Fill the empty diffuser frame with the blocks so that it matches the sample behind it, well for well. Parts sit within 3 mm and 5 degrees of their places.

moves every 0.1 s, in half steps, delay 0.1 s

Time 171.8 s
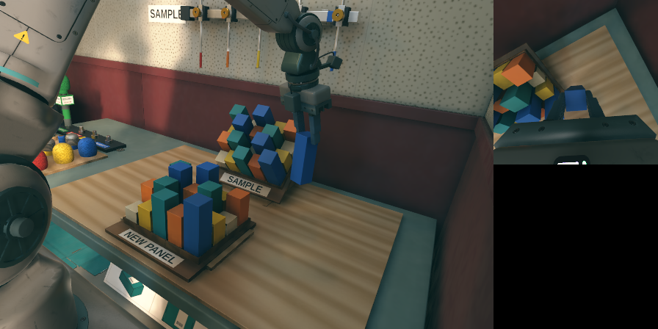C522 R536549417525595517555500417037e454460362

R414464442498482501500
R414466445498482501500
R412468449498484501500
R408470451498484501500
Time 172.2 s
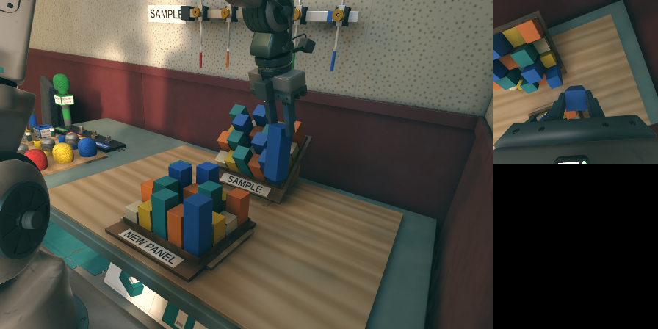C522 R518541405522595520566500425037e445447341

R405472453498482501500
R405472456500482500500
R406476458500484500500
R408480461498484501500
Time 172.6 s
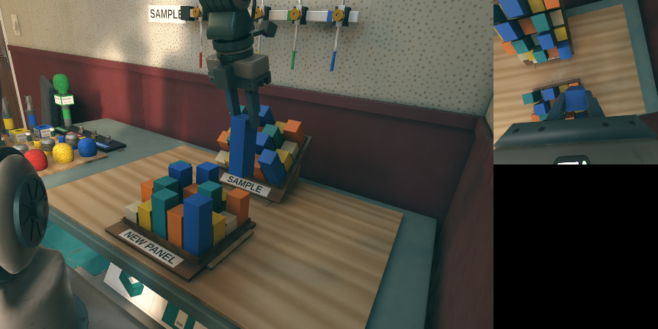C522 R498535395520595522576500434037e444441315

R417486467498486501500
R434494475500488500500e524508435
R459510487
R481522494
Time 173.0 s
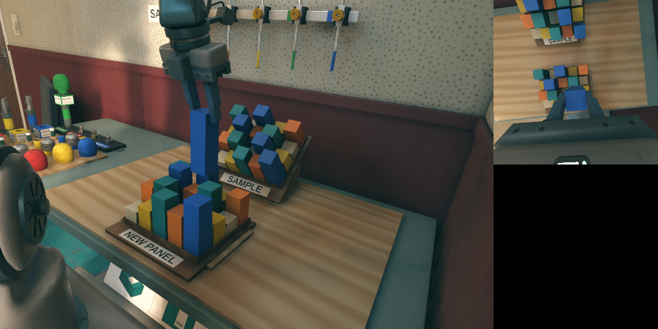C522 R481532388518595524582499443037e450441295

R494522499498498501500
R500512500
hold
hold
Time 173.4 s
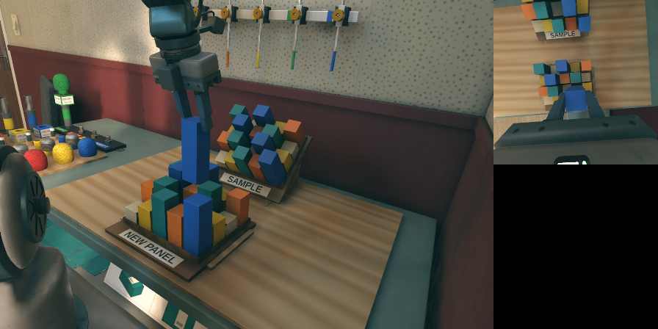C522 R479536387517596524583500444037e450441295

hold
R498526501
R499556503
R499580503
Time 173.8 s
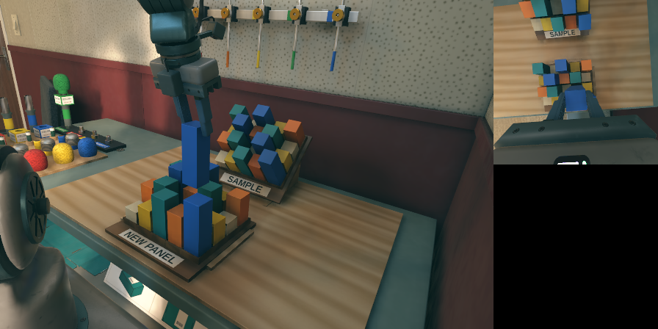C522 R479540387517596524583500444037e450441297

R501588502
R500588500
R500582500
R502564499
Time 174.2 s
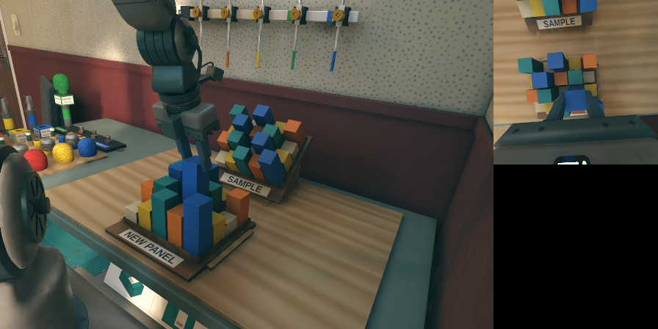C522 R479559387517596524583500444037e444441313

R502544499
R500532500
R500526500
R500516500
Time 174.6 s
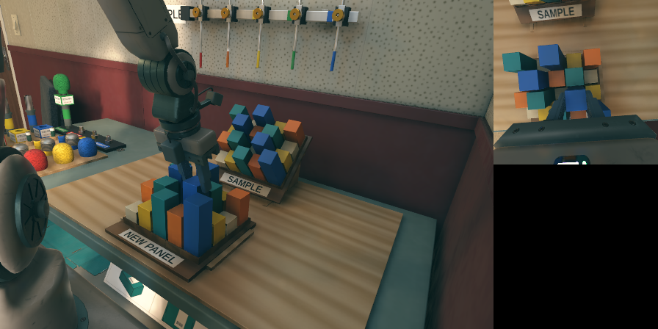C522 R479568387517596524583500444037e440442326

hold
hold
R497502499500500500500
hold
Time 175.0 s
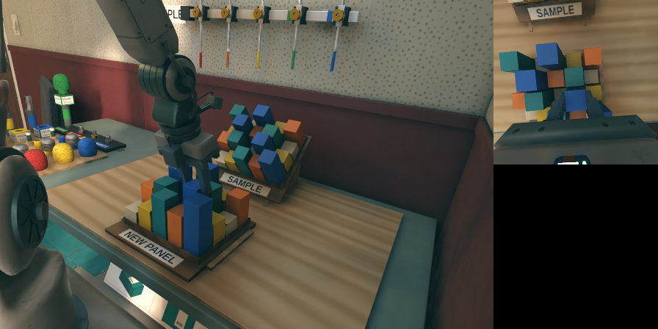C522 R479569387517596524583500444037e440443328

hold
R500502500498500501517
hold
hold
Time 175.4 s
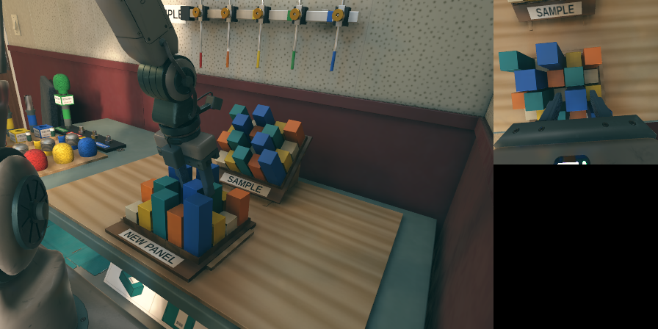C522 R479570387517596524583499444054e440443328

hold
R500496500
R500478500
R497454499501500502500
R496428498498500504500
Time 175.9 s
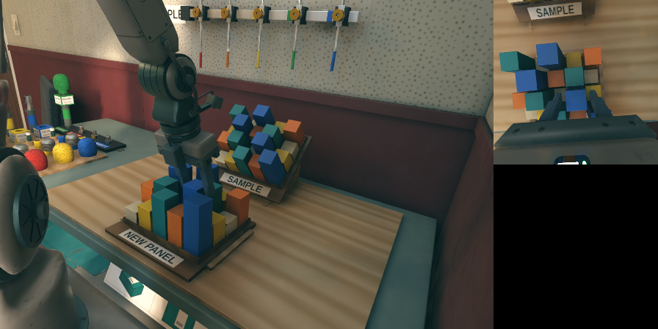C522 R479568387517596524583500444054e440442326

R501412497492500506500
R501412494482500510500
R497422492474500515500
R495442493474500518500
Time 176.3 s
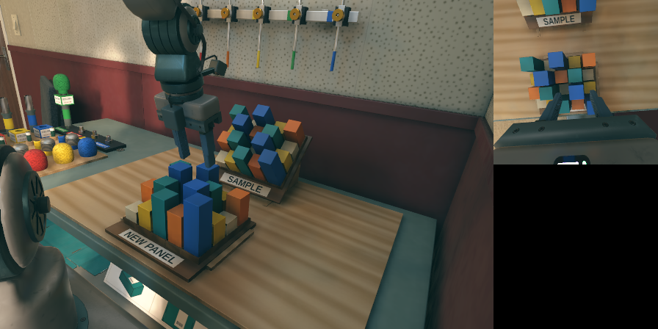C522 R479551386512597518583500444054e445440310

R495458496477500516500
R496474498483500511500
R496484498490500507500
R499494498495500503500
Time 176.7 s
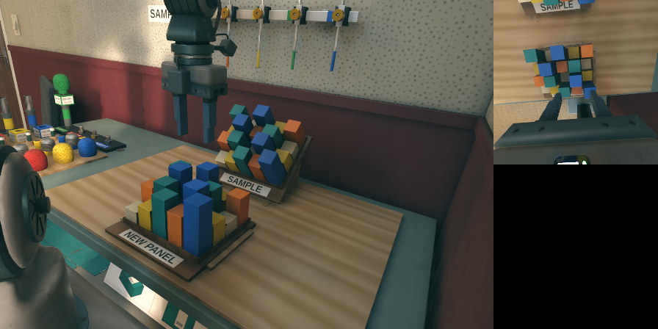C522 R478541385502600502583500444054e444441313

hold
R500500500
hold
hold
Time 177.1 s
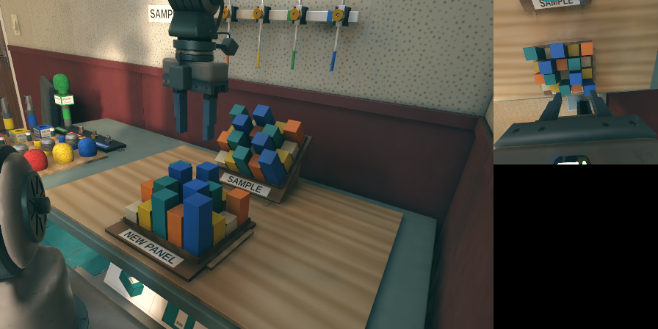C522 R477540385500600500583500444054e443441314

hold
hold
hold
hold
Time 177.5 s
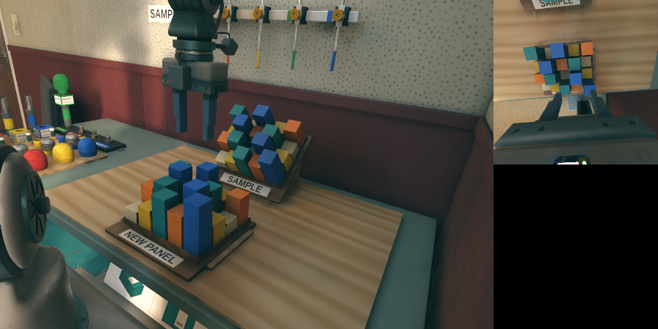C522 R477540385500600500583500444054e444441314

hold
hold
hold
hold
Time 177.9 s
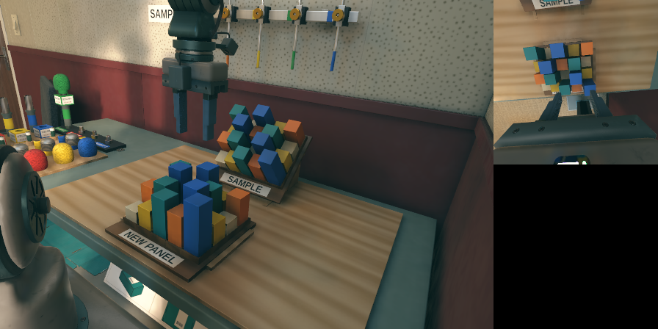C522 R477540385500600500583500444054e444441314

done
